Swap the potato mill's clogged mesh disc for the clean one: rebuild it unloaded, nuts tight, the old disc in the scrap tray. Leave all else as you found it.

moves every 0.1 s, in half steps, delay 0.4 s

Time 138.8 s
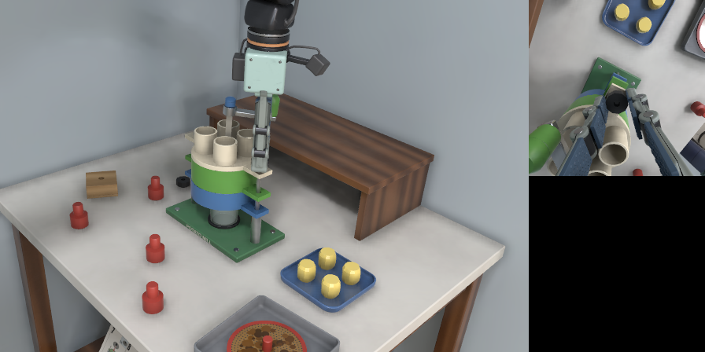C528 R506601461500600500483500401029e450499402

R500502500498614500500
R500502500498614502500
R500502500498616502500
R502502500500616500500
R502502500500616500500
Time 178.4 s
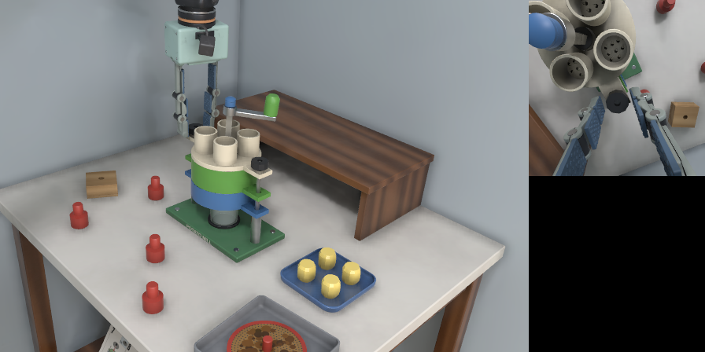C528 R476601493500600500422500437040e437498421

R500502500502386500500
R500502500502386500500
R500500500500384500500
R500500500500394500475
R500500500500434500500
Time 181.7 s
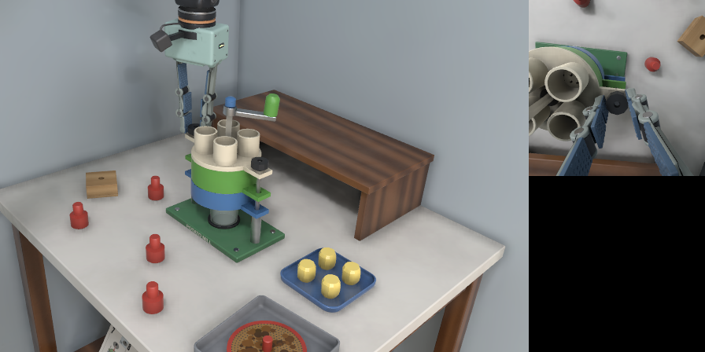C528 R476601492499600500414499551028e432497425

R502500502498610500500
R502500502498610500500
R502500502498610500500
R502500502498612500500
R502500500498612500500
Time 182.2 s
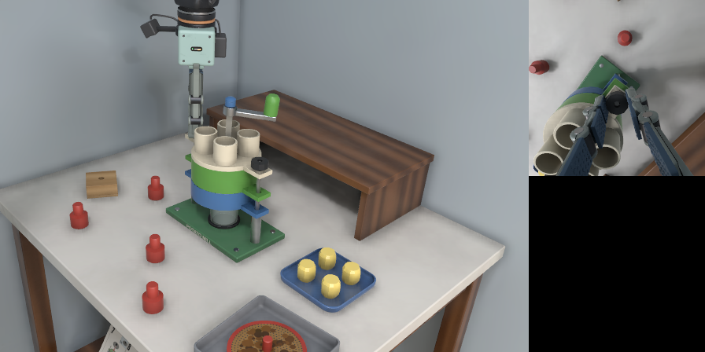C528 R476601492500600501500499600028e426497429

R502500500498610500500
R502500500498610500500
R502500500498610502500
R502500500498610500500
R500500500498604500500
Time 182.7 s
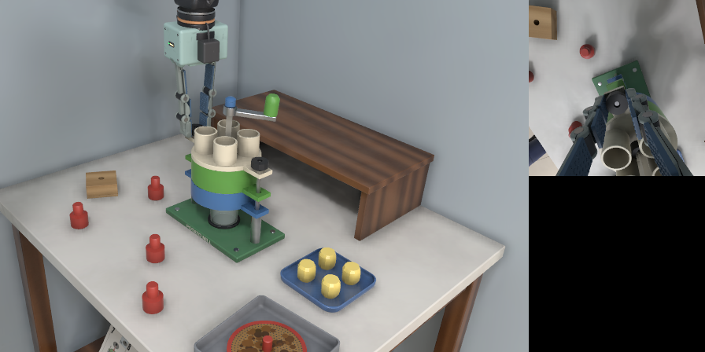C528 R476602493500600501590499543028e419497435

R500500500500566500500
hold
hold
hold
R500500500500502500512
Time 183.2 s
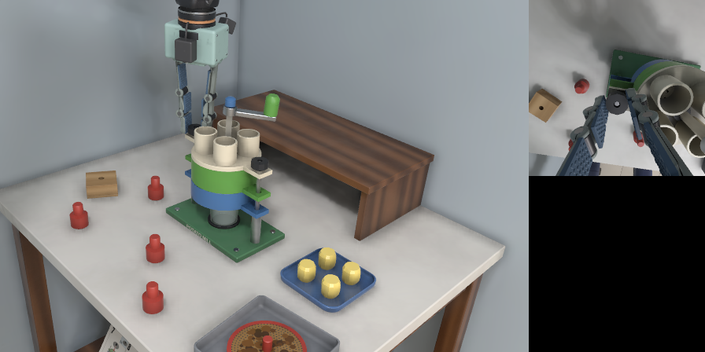C528 R476602493500600500591500460028e414500439

hold
hold
hold
R500500500
hold
hold
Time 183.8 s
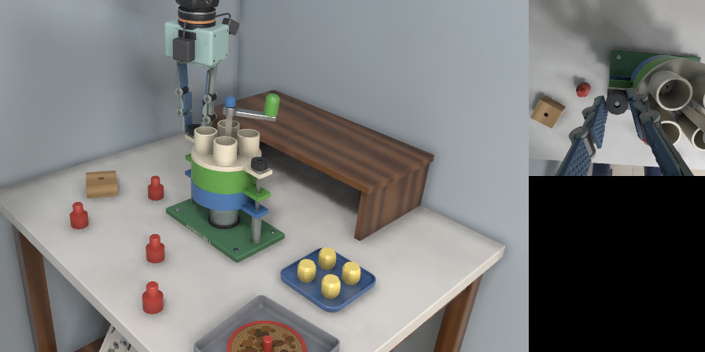C528 R476602493500600500589500455040e414500439

hold
R500474500
R500446500500494500500
R503422497500460500500
R508412493500424500500
R516410483500408502500
R526414473500402502500
R542434458500402500500
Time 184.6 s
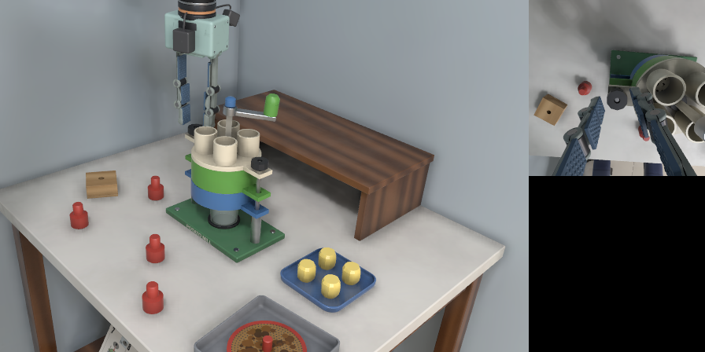C528 R476594493500600500592500460040e413497436

R553454442500402500500
R561478433500402502500
R564502430500400502500
R566522432500400500500
R560536437500402500500
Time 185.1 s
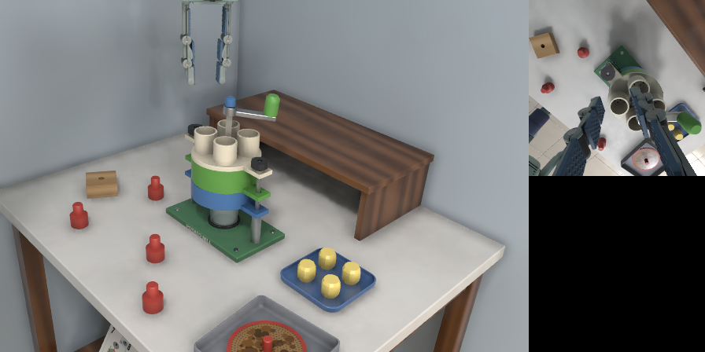C528 R482574487500600500593500536040e418492428

R551554445500402500500
R543572454500402500500
R527582469500404500500
R514586484500414500503
R505580495500446500500
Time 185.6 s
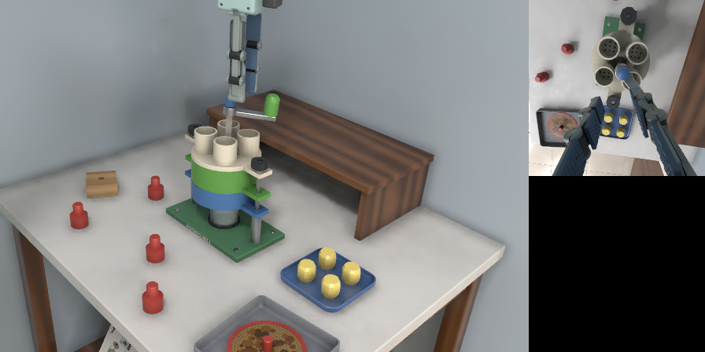C528 R500576467500600500519500598040e430492418

R502568498
R500538500
R498512500
hold
hold
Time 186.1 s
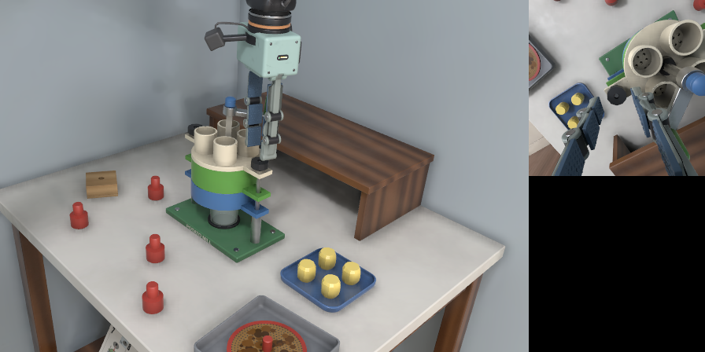C528 R506596461499600500452500588043e437495417

R500500500500500500472
hold
hold
hold
hold
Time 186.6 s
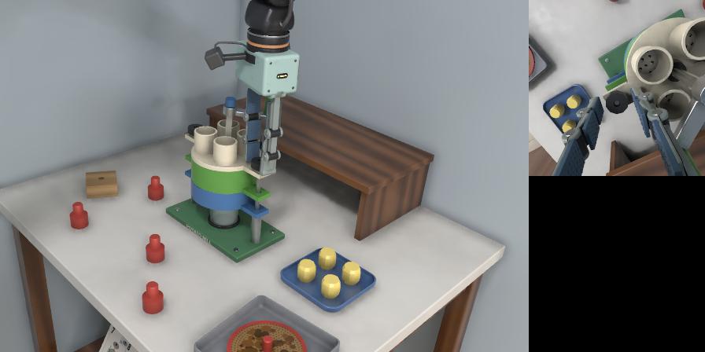C528 R506601461500600500451500587043e438496418

hold
hold
hold
R500500500500538500500
R500500500500570500500
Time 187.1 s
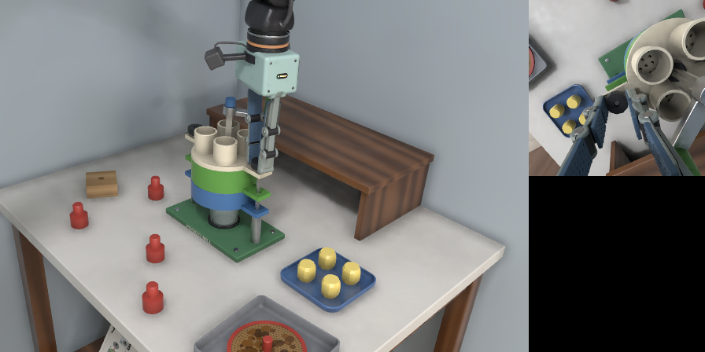C528 R506601461500600500451500587028e438496418

R500500500500554500500
R500500500500524500500
hold
hold
R500500500500504500512
hold
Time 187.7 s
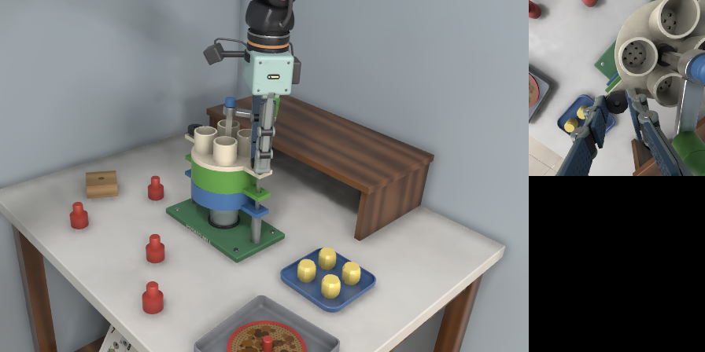C528 R506601461500600500481500598028e437497419

hold
hold
hold
hold
R500474500
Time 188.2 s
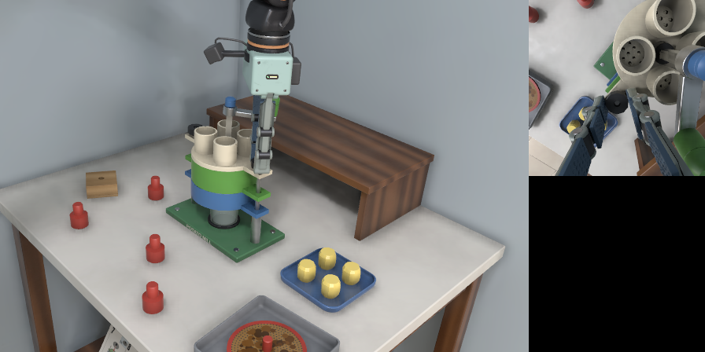C528 R506601461499600500483500599035e437497419

R504446501
R514424501500508498500
R530416502500518500500
R556420504500524500500
R579438505500524500503
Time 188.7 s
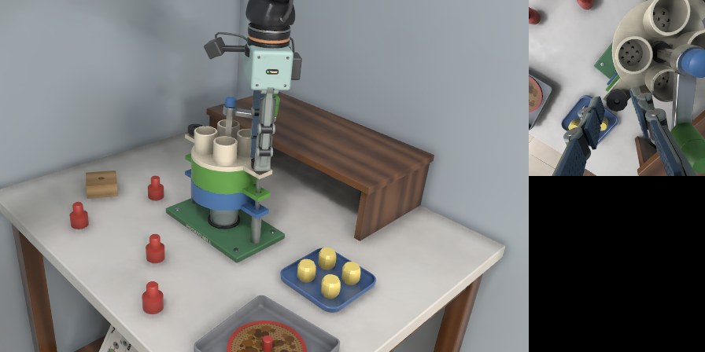C528 R506596461500600500484500599040e436495418

R588460509500522502500
R590470511500522502500
R552470525500522500500
R501464545500524498500
R449464557498524498500
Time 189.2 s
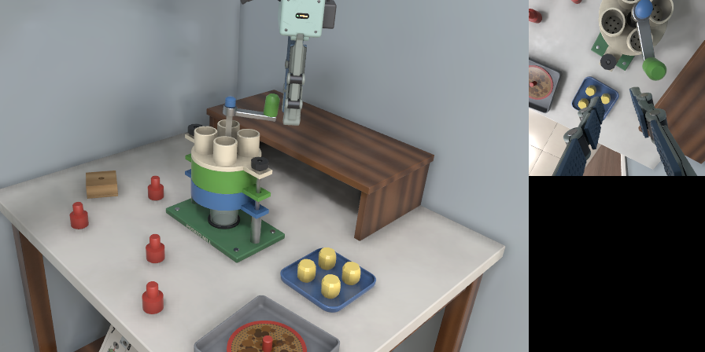C528 R519578462500600500502500600042e441499419

R421478555498524500500
R421506543500522500500
R434534531500520500500
R459552520500514500500
R484558509
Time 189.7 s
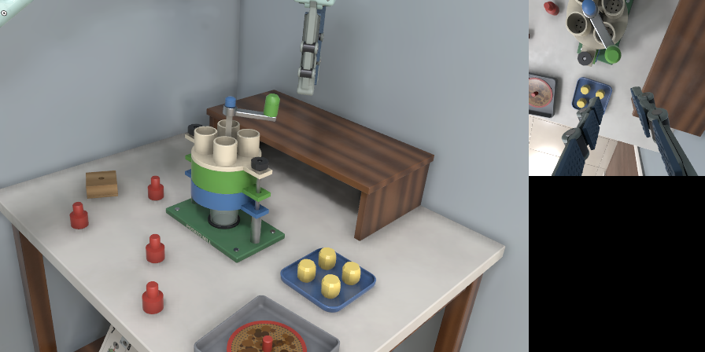C528 R521569473500600500523500597043e450511426

R498542502
hold
R500502500
hold
R502500500500502500500
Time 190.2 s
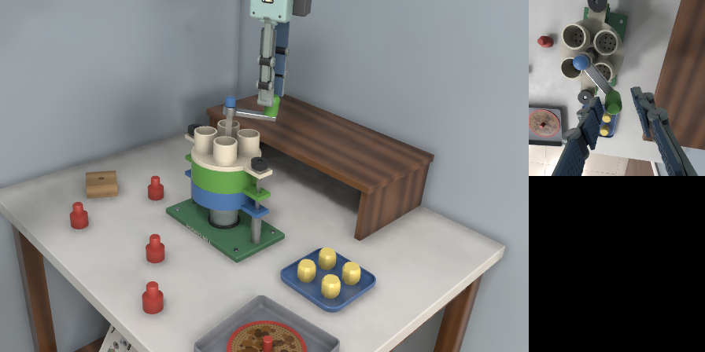C528 R509579479500600500535500594043e438503428

R500500500
R499500494500500500491
R499500477
R498498463
R493498456
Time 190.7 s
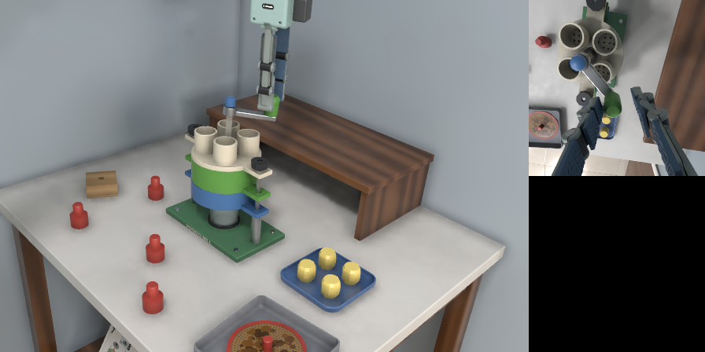C528 R509580479500600500536500593043e438503428

R487500456
R480500459
R477498462
R473500466
R471500473
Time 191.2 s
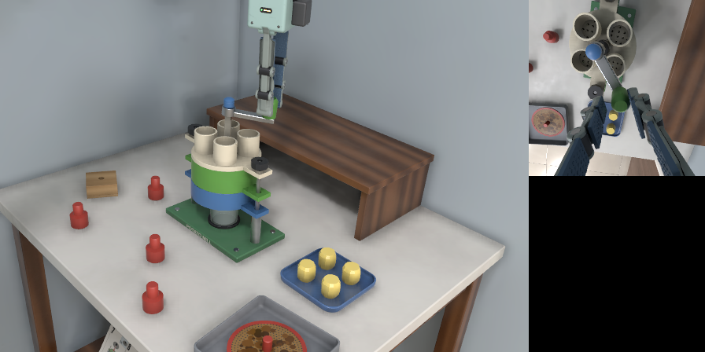C528 R508580470500600500536500593034e435497423

R483500486
hold
hold
hold
R500476500
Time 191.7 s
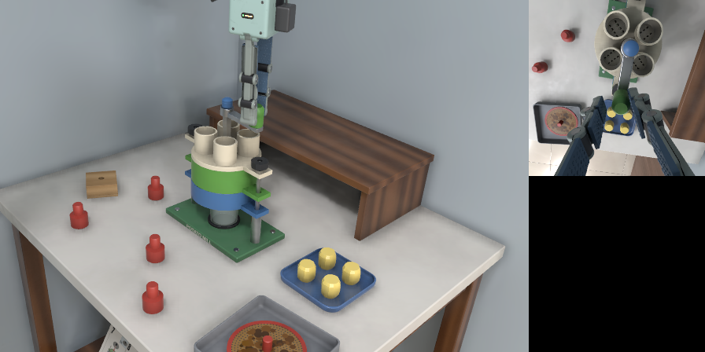C528 R502580462500600500536500593034e428490417

R496452499
R470442496
R440448493500500500540
R417458488500500500540
R409470487500500500540
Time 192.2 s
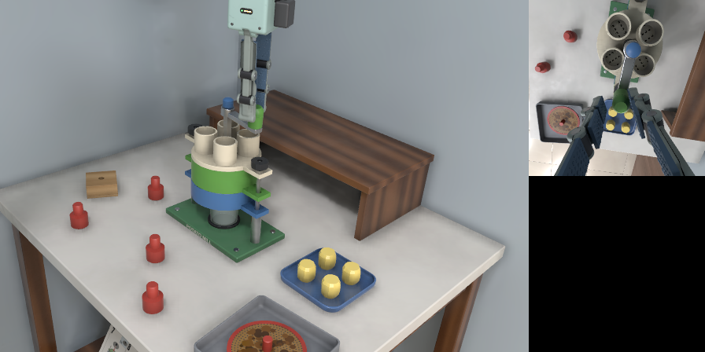C528 R502577462500600500536500593034e428490417

R413480488500500502535
R426484490
R444490494
R458492495
R476496497
